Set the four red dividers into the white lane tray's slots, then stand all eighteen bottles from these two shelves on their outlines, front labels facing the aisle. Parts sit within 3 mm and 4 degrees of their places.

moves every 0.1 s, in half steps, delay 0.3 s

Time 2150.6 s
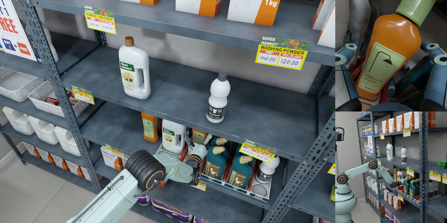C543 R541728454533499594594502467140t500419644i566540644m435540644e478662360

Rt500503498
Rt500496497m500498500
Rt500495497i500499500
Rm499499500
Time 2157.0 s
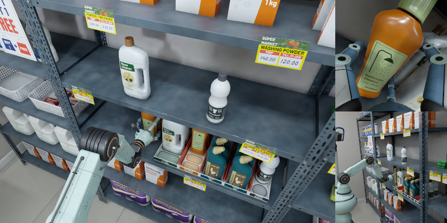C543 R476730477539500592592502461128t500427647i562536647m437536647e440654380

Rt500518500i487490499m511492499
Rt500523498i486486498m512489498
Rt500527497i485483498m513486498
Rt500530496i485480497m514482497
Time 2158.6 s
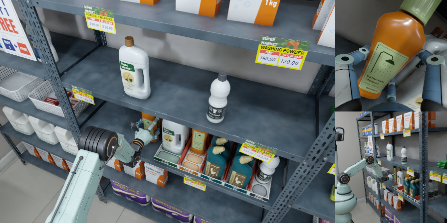C543 R476729477539500592592501461091t500444647i544529647m455529647e439652379

hold
R502490478
R505482454
R509476437500498502500
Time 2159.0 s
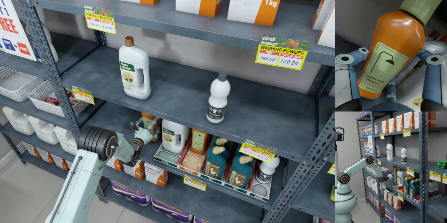C543 R476726477539499592592501461091t500444647i544529647m455529647e439652379

R514474429
R522474432
R531476437
R540480446
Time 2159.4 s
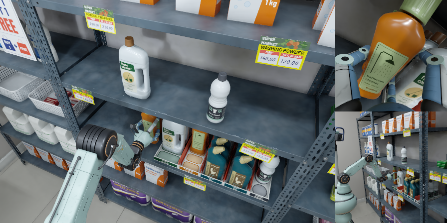C543 R477724469538499592592501462091t500444647i543529647m455529647e440646375

R548480451502498500500
R557480456
R563480461
R564482465500498500500
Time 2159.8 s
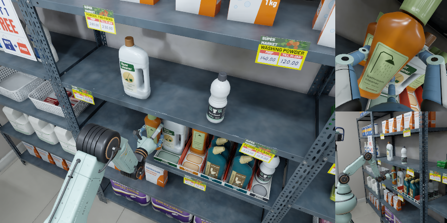C543 R483719455538500592592501462091t500444647i543528647m455529647e445639368

R566482467
R570484469
R570486471
R571490474
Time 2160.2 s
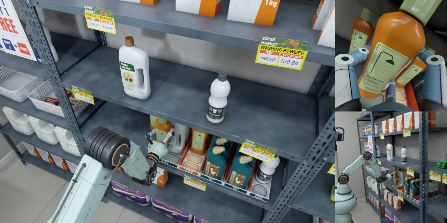C543 R496715446536499593593501464091t500444647i543528647m455528647e454636361

R571492476500498500500
R573500476
R569508475
R558518480
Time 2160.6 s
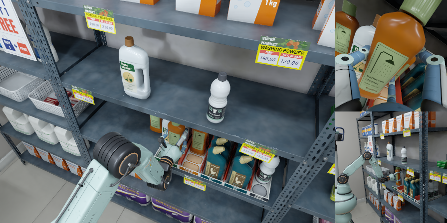C543 R511712439536499593593501464091t500444647i543528647m455529647e462635354

R547526489500498502500
R534536506
R524542521502500500500
R515538528
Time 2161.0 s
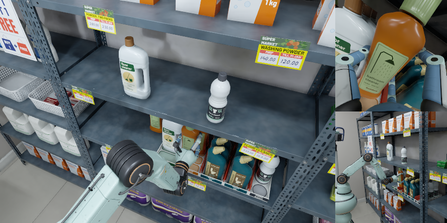C543 R526714434535499594594501465091t500444647i543528647m455529647e470640351

R510530523
R505516513
hold
hold
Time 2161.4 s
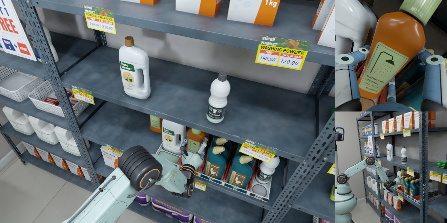C543 R533723438534499594594502466091t500444647i543529647m455529647e476649354

hold
hold
hold
hold
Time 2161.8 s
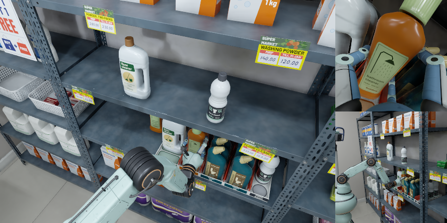C543 R533726440534499594594502466091t500444647i543529647m455529647e477652355

R504502504
R505506509500498500500
R505510511
R505508509500498500500
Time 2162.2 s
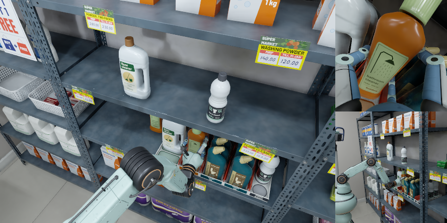C543 R533726440534499594594502466091t500444647i543529647m455529647e476652355

R502504504
hold
hold
hold
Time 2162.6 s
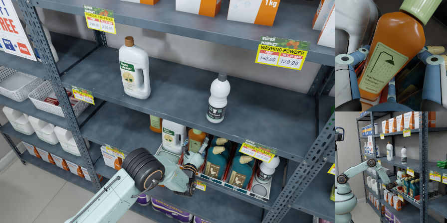C543 R535728442533499594594501467091t500444647i543529647m455529647e478655356

hold
hold
hold
hold
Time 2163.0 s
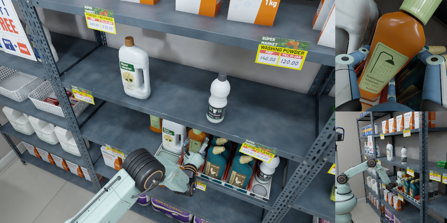C543 R535728442533499594594501467091t500444647i543529647m455529647e478655356

R500500498
hold
R500500500
R498500500
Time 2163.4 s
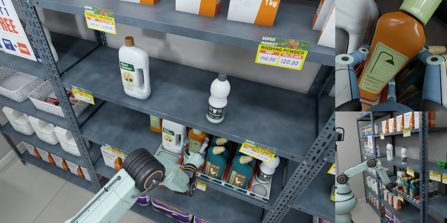C543 R535728442533499594594501467091t500444647i543529647m455529647e478655356

hold
hold
hold
Rt500485499i514508500m488507500
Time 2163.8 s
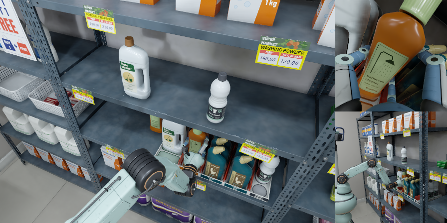C543 R535729442533499594594501467091t500444647i543529647m455529647e478656356

Rt500481497i519511497m483510498
Rt500478496i520511497m480512497
R500502500498500500500t500484497i517509496m485509497
Rt500495500i506502500m495502500
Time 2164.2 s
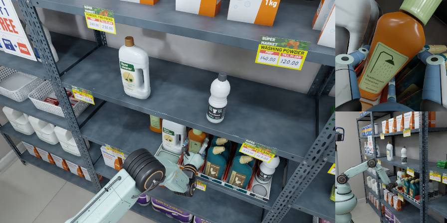C543 R534729442533499594594501467093t500443647i544529647m455529647e478656356

Rt500500503i499498502m502497502
Rt500503503i495496502
Rt500506504i496497502
Rt500510502m502499501
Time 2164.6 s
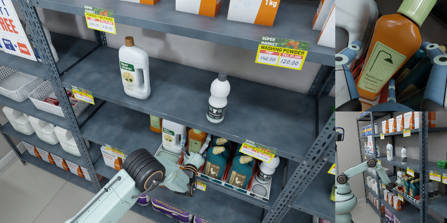C543 R535728442533499594594501467138t500423645i565541644m435540645e478655356

Rt500506499m501499500
Rt500501498i500499500
Rt500497498
hold
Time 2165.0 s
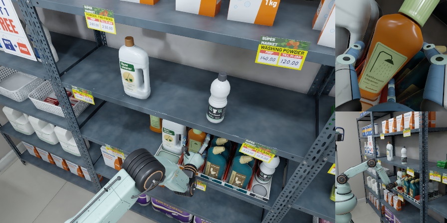C543 R534729442533499594594501467127t500429649i561537647m439537647e478655356

hold
R499500488
R495500469
R491500457
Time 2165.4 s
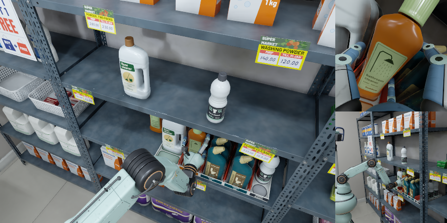C543 R535729442533499594594501467125t500430647i561536647m439536647e478655356

R485500454
R472500463
R456500479500500502500
R437502501500502502500
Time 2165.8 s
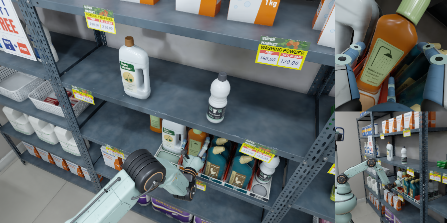C543 R533729436533499594594501467125t500429647i561536647m439536647e478653354

R421500522
R416502535500502500500
R417500541500504500500
R423500542
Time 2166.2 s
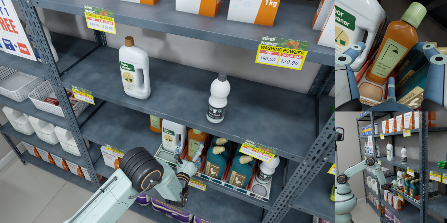C543 R524729431534500594594502466125t500429647i561536647m439536647e476649354

R425502542500502500500
R425502544500502500500
R420502550502502500500
R418502551502502500500
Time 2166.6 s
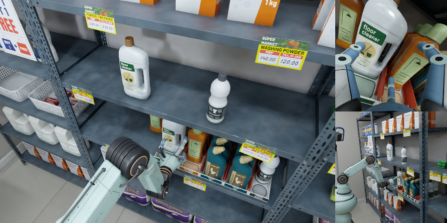C543 R506729440536500593593502464125t500429647i561536647m439536647e465647362

R424504552500504500500
R438504550
R448502551
R460502552
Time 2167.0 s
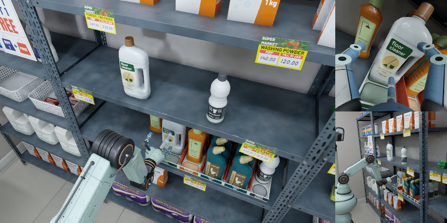C543 R488729451537499593593502463125t500429647i561536647m439536647e452647371

R469502559500502500500
R482502556
R491502547
R499500528
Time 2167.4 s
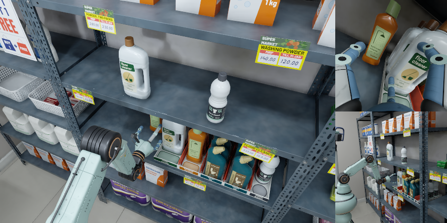C543 R477730462539499592592502461125t500429647i561536647m439536647e442649377

R501500510
hold
hold
R506500517
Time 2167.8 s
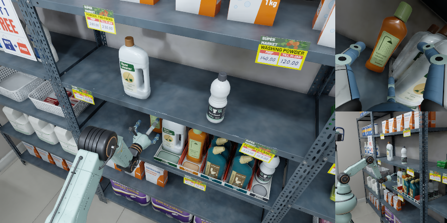C543 R474730472540499592592502460125t500429647i561536647m439536647e439653380

R514500534500500502500
R519500546
R522498553
R523500551498500500500
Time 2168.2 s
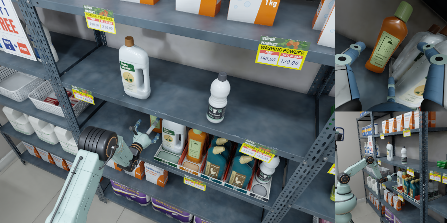C543 R475730474540499592592502460125t500429647i561536647m439536647e439653380

R521498549
R519500544
R518500540
R514500534
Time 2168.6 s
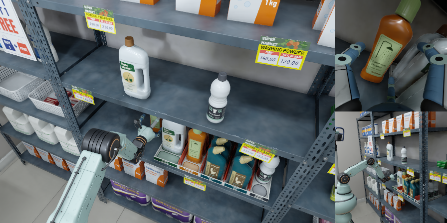C543 R480730485540500592592503460125t500429647i561536647m439536647e440658382

R511498527
R506500515
hold
R500500500
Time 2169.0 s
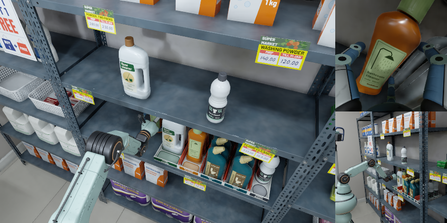C543 R484730494540500592592502460125t500429647i561536647m439536647e441664383

hold
Rt500509500i492494500m509494500
Rt500516501i486491501m515491501
Rt500516501i486491501m514491501
Rt500514500i488493500m511493500
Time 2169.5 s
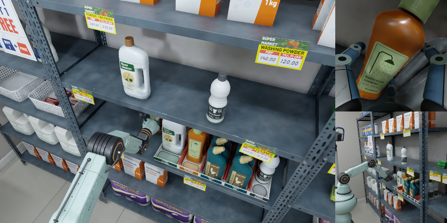C543 R484730496540500592592502460125t500430647i561536647m439536647e442665384

Rt500515499i487492499m512492499
Rt500518499i486490498m513489498
Rt500523498i484486498m515486498
Rt500528497i485483498m515483498
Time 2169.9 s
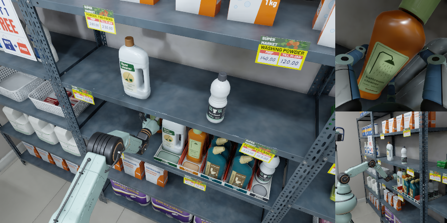C543 R484730496540500592592502460098t500441648i548529647m452529647e442665384

Rt500531496i486480497m515480497
Rt500533495i487478496m513478496
hold
hold
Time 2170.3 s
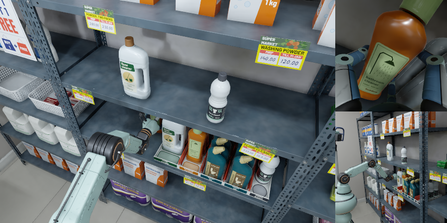C543 R484730496540500592592502460089t500444647i542528646m457528647e442665384

R500498500
R500496500
R500492500
R500486498
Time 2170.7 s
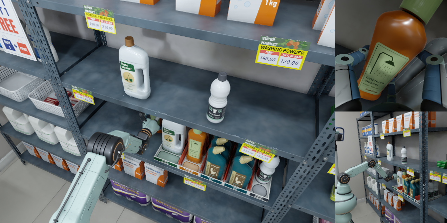C543 R484730496540500592592502460088t500444647i542527646m457527646e442665384

R498480498
R498478498502498498500
R498484500
R500492500500500500500
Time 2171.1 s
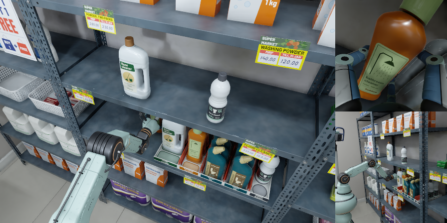C543 R484729496540500592592502460088t500444647i541527646m457527646e442664384

hold
hold
R494492479
R487488454
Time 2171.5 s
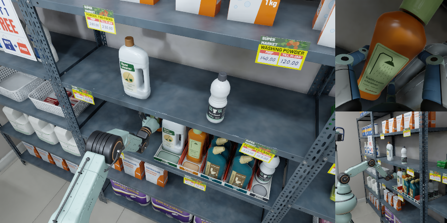C543 R484726496539500592592502461088t500444647i541527646m457527646e441662383

R483482434
R480480421
R481480417
R485482420
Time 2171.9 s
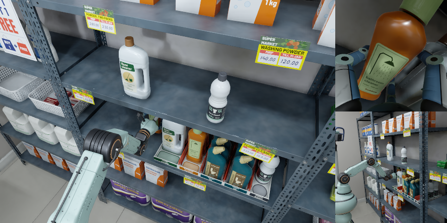C543 R482725489539499592592502461088t500444647i541526646m457527646e441658381

R492482425
R498482427
R507484434
R521486440
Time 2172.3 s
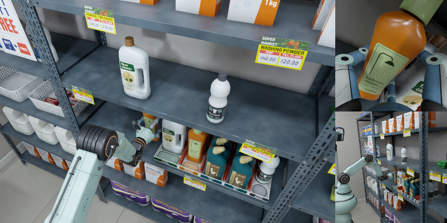C543 R478721472539500592592502461088t500444647i541526646m457527646e440647376

R534486445500498500500
R546484449
R554482452
R561484454
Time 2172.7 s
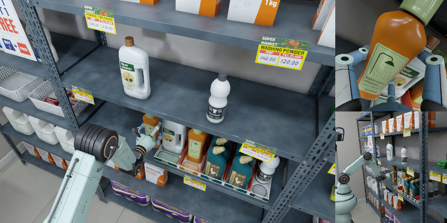C543 R480718459539500592592502461088t500444647i541526646m457527646e443639370

R569484453500498500500
R576482452
R575484454
R571488457
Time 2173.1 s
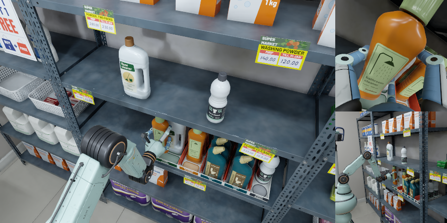C543 R493715447538500593593501462088t500444647i541526646m457527646e450636363

R569492459500498500500
R567494461
R564502463
R558510466
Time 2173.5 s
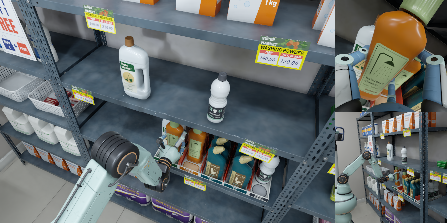C543 R508712438537500593593501463088t500444647i541526646m457527646e460634355

R549522473
R538526482502498500500
R525528497
R515524510
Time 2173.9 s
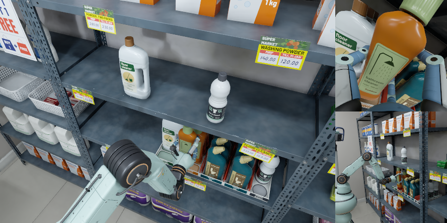C543 R523714429536500593593501464088t500444647i541526646m457527646e468636349

R507514509
hold
hold
R498498500
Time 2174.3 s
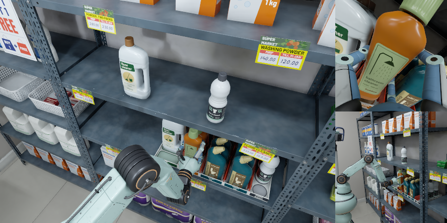C543 R529720429535499594594501465088t500444647i541526646m457527646e474643349

hold
hold
hold
R500508500
